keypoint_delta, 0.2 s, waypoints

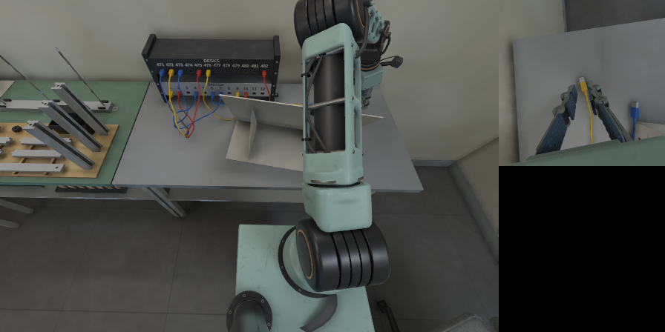R 444 574 607, 37 93 5, 14 0 -99, 23. Base. Camera 1405, 0 87 49, 100 0 0

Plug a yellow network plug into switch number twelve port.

R499521499500500500500500500
